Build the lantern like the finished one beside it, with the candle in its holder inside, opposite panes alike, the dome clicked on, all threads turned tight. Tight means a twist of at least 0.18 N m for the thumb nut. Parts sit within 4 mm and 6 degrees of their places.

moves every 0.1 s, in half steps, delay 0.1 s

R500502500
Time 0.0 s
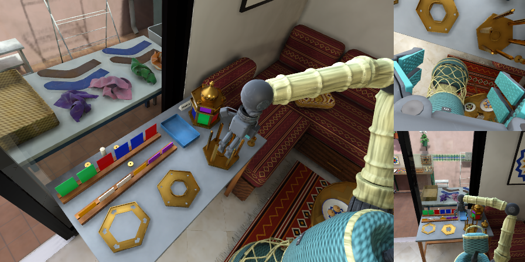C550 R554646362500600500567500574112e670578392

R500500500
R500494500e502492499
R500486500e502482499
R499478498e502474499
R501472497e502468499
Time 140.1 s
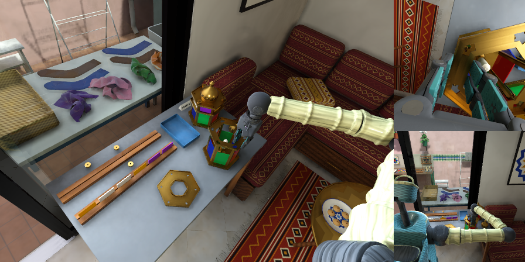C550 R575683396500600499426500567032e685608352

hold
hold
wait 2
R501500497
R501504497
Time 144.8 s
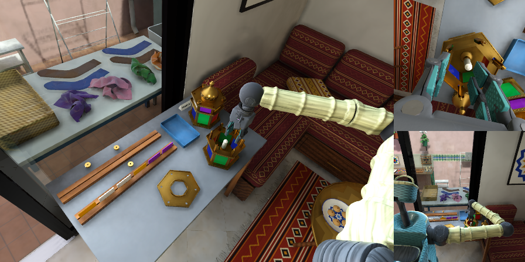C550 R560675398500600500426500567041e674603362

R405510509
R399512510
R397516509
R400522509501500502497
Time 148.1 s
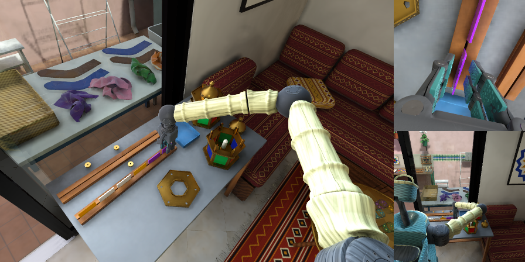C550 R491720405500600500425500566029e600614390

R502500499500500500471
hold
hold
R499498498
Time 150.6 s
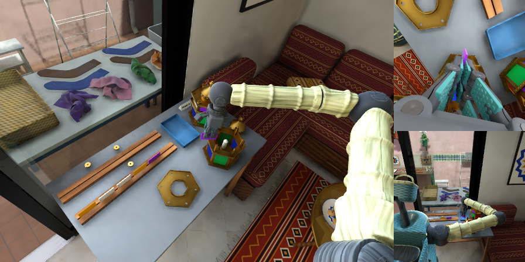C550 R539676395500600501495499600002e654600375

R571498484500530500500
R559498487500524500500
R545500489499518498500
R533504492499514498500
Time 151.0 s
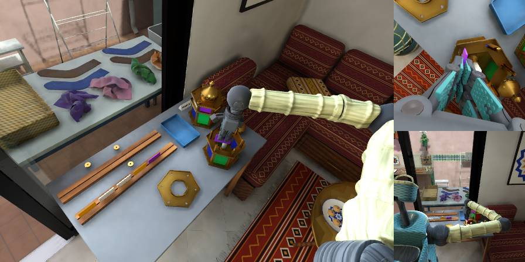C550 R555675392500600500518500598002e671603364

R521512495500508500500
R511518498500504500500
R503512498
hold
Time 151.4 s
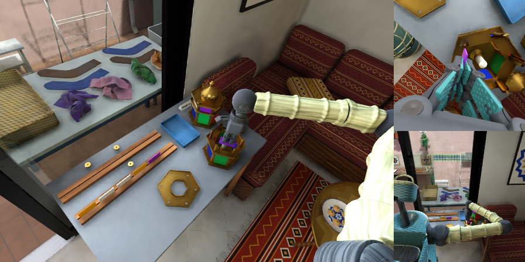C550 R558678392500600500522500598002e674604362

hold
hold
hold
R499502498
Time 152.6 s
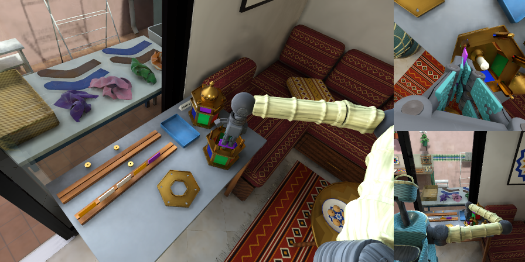C550 R558682391500600500522500598002e674604362

R499508498
R501510497
R501510497
R500506500
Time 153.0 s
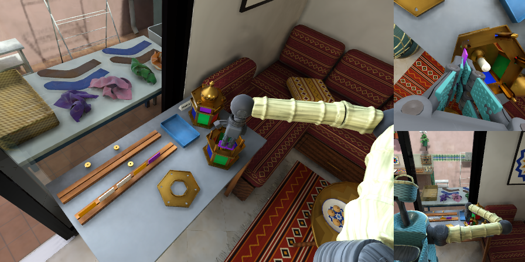C550 R559685391500600500522500598002e673604363

hold
hold
hold
R499516498
R499532498
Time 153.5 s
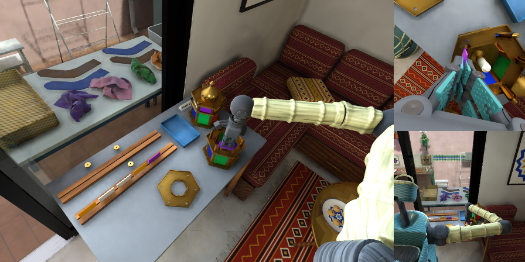C550 R559685391500600500522500598002e673605363

R499532498
R500522500
R499518498
R499518498
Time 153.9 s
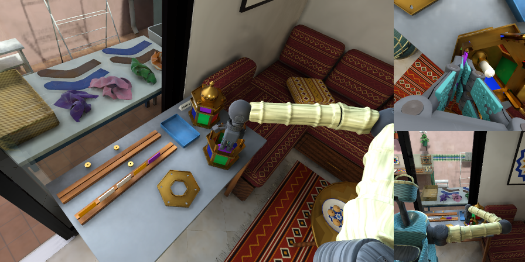C550 R558692391500600500522500598002e672605364

hold
R499502498
hold
hold
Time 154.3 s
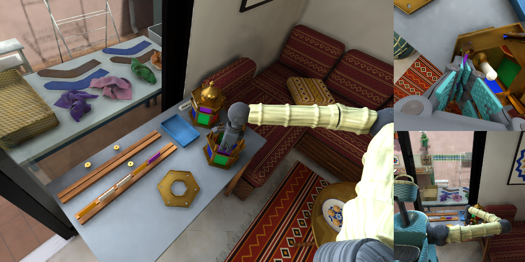C550 R558694391500600500522500598002e672605364

R499498498500500500514
hold
hold
hold
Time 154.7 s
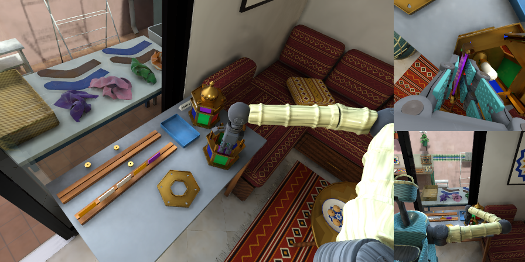C550 R558694391500600500522500598020e672605364

hold
hold
hold
R500478500
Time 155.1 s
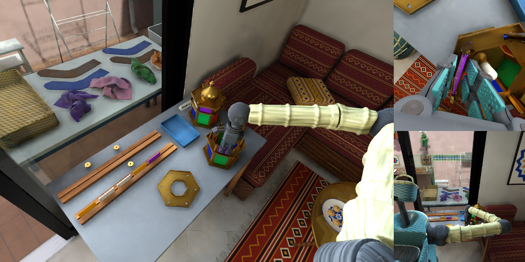C550 R558694391500600500522500598020e672605364

R500454500
R496440498
R493436497500498500500
R484444498500494500500e493494504
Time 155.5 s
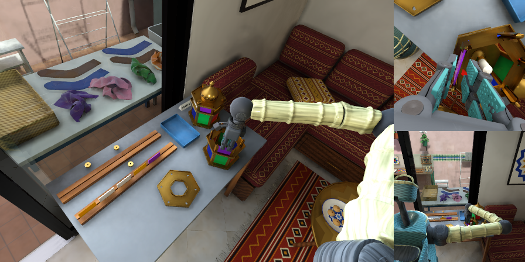C550 R558685391499600500522500598020e673604363

R476456500500492500500e480496513
R462472497499488498500e468492524
R448482499499482498503
R431496498500478500500
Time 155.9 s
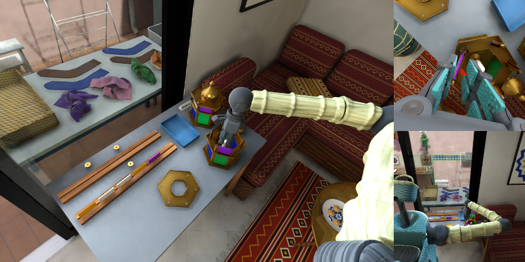C550 R553676391500600500515500599020e670603365

R421508498500474500500
R411518497500468500500
R404524497500464500500
R403534495501464502500e406502544
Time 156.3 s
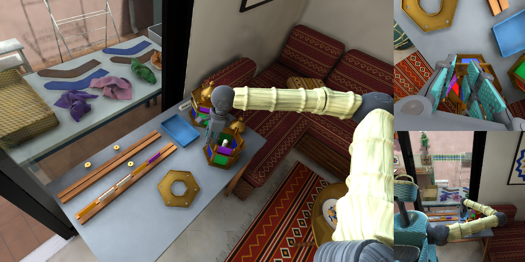C550 R533678391500600499491501600023e648599378

R405544494501464502503e406510539
R407548495501464502500e405512535
R407550495501464502500e400512531
R407552495501464502500e404516526
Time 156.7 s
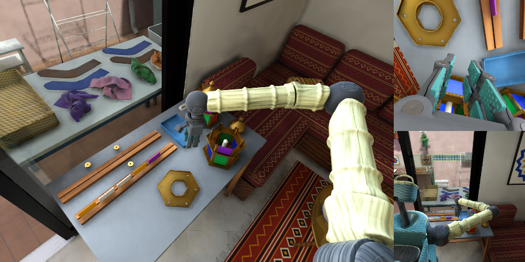C550 R512687390500600500464500593026e626601386

R408550496501464502500e404516521
R411550497500464500500e403522517
R414548498501466502503e407524512
R426544497501472502500e422522506
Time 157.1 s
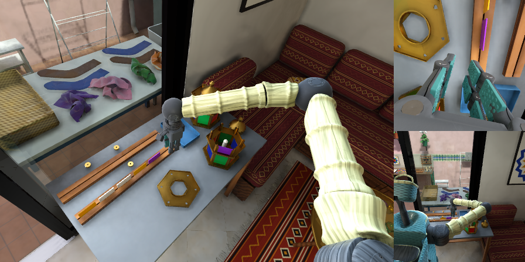C550 R492699389501600499440501580026e604605390

R438534498501476502500e435520503
R451528499501480502500
R462524497501484502500
R476526497501490502500
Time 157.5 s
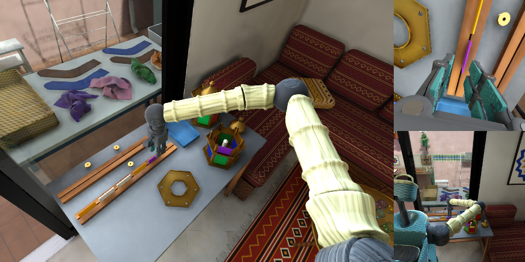C550 R480705389501600500428501569029e593608390

R488524501501496502500
R497514499
hold
hold
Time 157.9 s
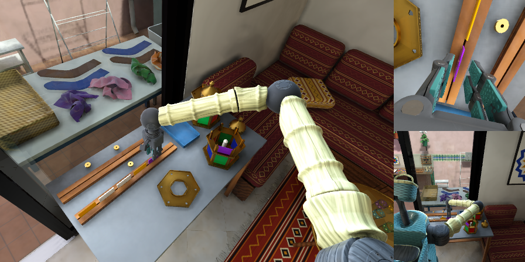C550 R477710388500600500425500566029e589610390

R500500500
hold
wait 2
R502500499
hold
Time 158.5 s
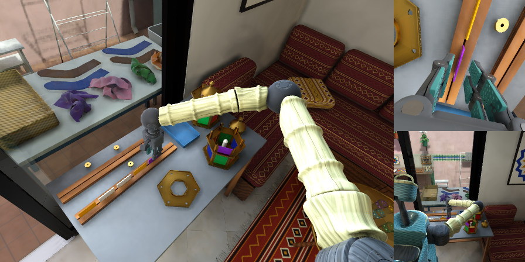C550 R477711389500600500425500566029e589610390

hold
hold
R499512498
R499524498
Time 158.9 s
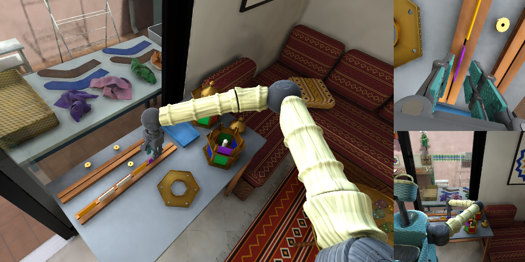C550 R477712388500600500425500566029e589611390

R500532500
R500534500
R502530499e494518499
R501524497e502518499
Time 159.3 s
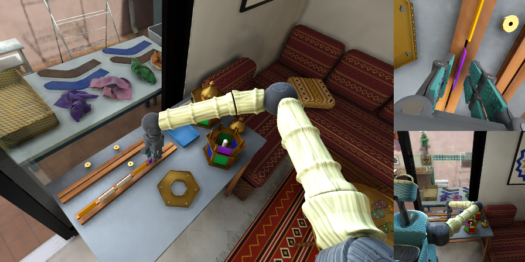C550 R477719389500600500425500566029e588614390

R499512498
hold
hold
R500500500500500500471
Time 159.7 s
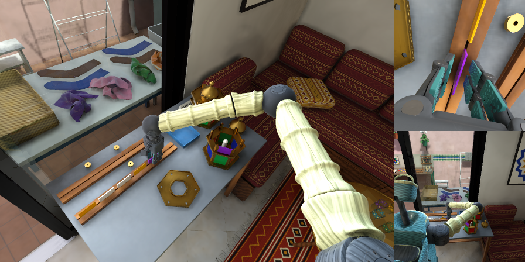C550 R477721388500600500425500566029e588615390

R500500500
hold
hold
hold
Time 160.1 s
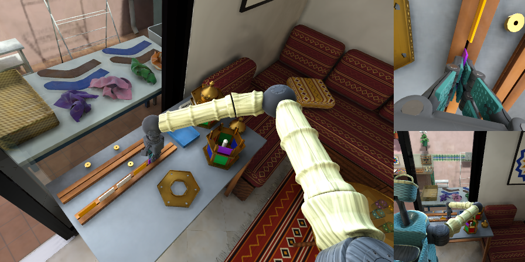C550 R477721389500600500425500566002e588615390

hold
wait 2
R500476500
R502454499
R510440501500504500500e526472502
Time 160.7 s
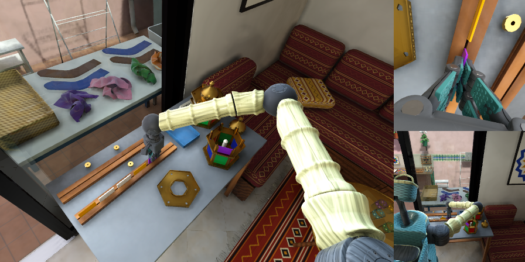C550 R477717389500600500425500566002e588614390

R519436507500508500500e530474502
R531440513500512500500e542470501
R544446519499516498500e550472500
R559452523499520498500e565480497
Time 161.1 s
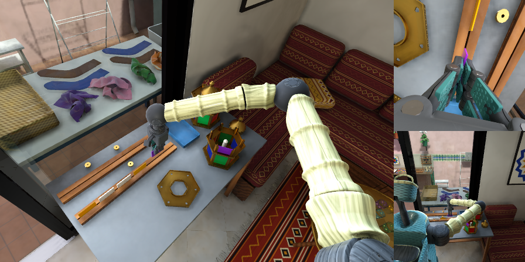C550 R484703391500600500431500572002e598606390

R567450528500524500500e573480494
R578452530500528500500e583478490
R584448532499532498500e585478486
R588446535499534498500e591482482
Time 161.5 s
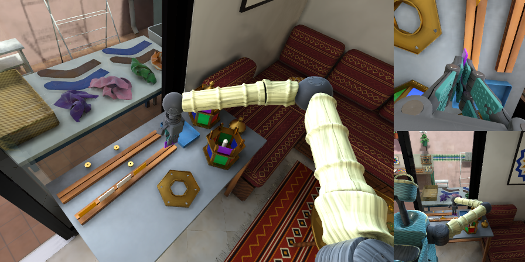C550 R501692398499600500448500585002e617601388

R589446536499532498500e589484479
R589450536499532498500e587482475
R589456536502532499500e583494473
R593462539501532497500
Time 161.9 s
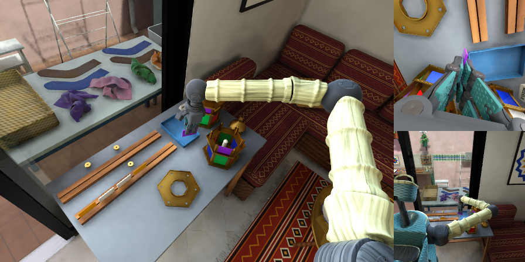C550 R521681407500600500471500596002e637599383

R596470539499534498500
R598480538500534500500
R598486538500532500500
R593492539501530497500e568514464
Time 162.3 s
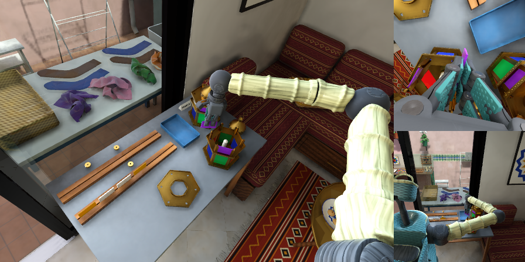C550 R543676415499600500496500600002e655598374

R587496536501528497500
R575498529500524500500
R563498525500520500500
R549500520502516499500
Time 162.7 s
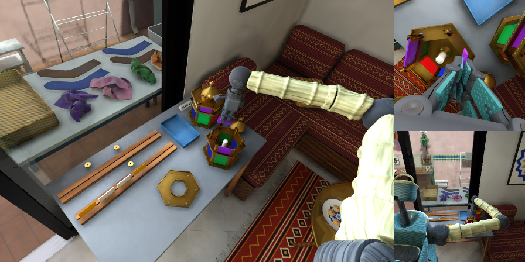C550 R559675422499600500513500599002e665601369

R536502514502512499500
R522512507499508498500
R511518502499504498500
R503512501
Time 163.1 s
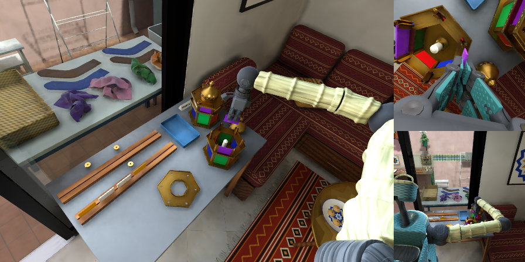C550 R566678425500600499522500598002e669602366

hold
hold
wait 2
R496498498
R493498497
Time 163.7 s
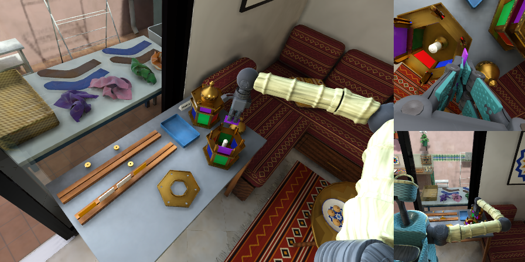C550 R566678425500600500522500598002e669602366

R496498498
hold
R502498499
hold
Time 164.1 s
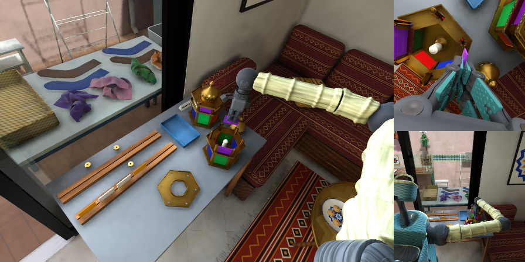C550 R566678425500600500522500598002e669602366

R499500498
R497504499
R497508499
R499510498
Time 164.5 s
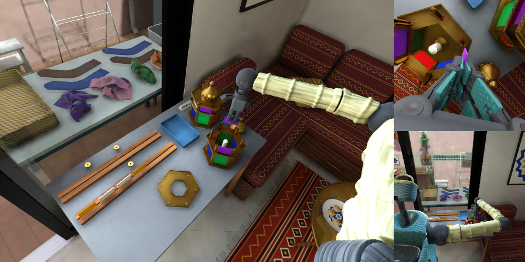C550 R566679425500600500522500598002e669602366

R499510498
R499508498
R499508498
R499508498
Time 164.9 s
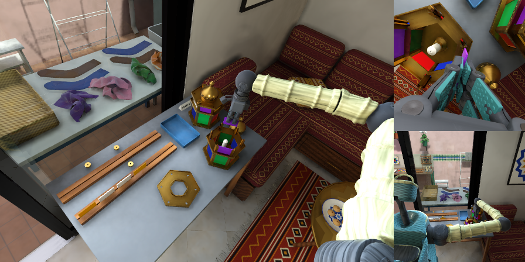C550 R566682425500600500522500598002e668602366

R499508498
R499508498
R500510500
R500510500
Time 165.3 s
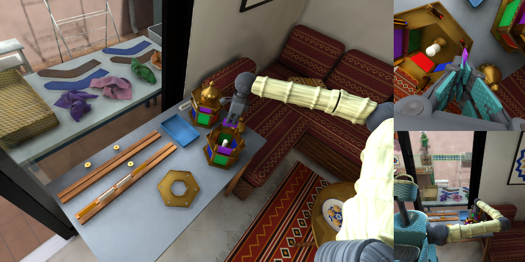C550 R566684425500600500522500598002e668602366

R499506498
hold
hold
R499514498
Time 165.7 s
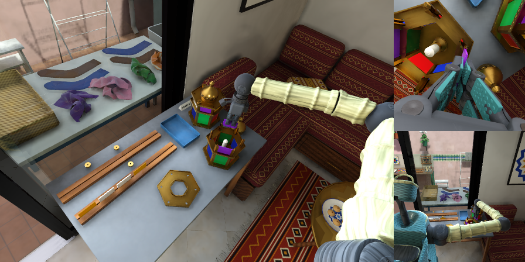C550 R566685425500600500522500598002e668602367

R499530498
R499532498
R500524500
R499520498
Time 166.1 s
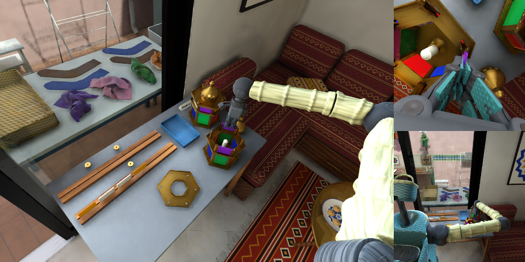C550 R566692425500600500522500598002e667603367

R499516498
R499510498
hold
hold
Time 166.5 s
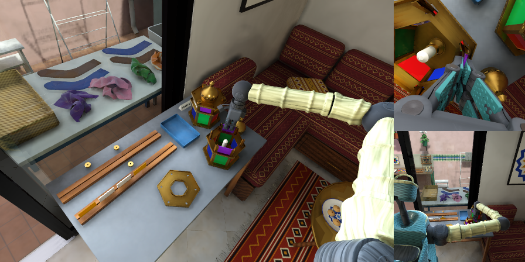C550 R566694425500600500522500598002e666604368

hold
R499498498500500500514
hold
hold
hold
